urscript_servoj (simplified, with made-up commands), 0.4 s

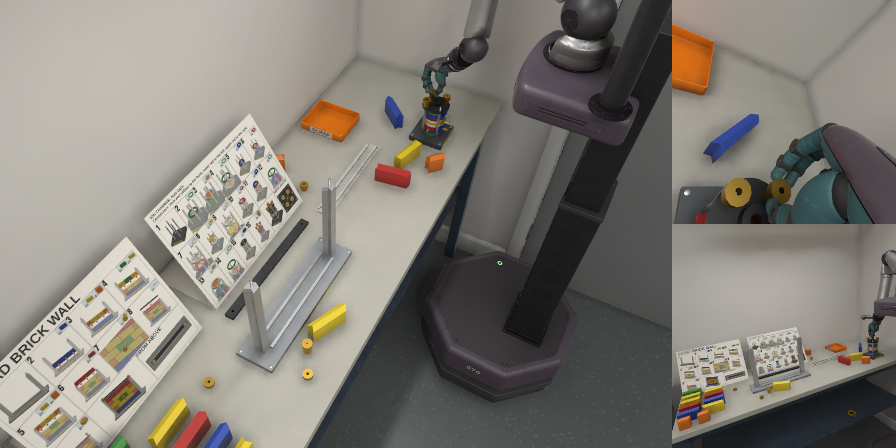R joints 33 70 14 120 14 -48 -18, 431 -121 152, 0 0 -100, 89 -46 0, 17, tips 15 31 124, 23 62 125, 6 64 125, -9 40 61, -21 40 55. Torso joints 979. Base. Camera -59 1315 1258, 33 -56 -76, -86 -51 0
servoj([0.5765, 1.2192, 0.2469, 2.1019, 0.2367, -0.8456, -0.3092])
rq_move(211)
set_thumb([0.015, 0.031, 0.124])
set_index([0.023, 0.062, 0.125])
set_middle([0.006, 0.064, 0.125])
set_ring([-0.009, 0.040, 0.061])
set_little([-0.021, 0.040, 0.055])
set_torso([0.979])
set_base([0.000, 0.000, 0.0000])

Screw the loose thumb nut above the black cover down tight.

servoj([0.4500, 1.2486, 0.3890, 1.9778, 1.0684, -0.9903, -0.2008])
rq_move(253)
set_thumb([0.017, 0.051, 0.117])
set_index([0.022, 0.053, 0.122])
set_middle([0.006, 0.054, 0.121])
set_ring([-0.010, 0.041, 0.057])
set_little([-0.021, 0.041, 0.052])
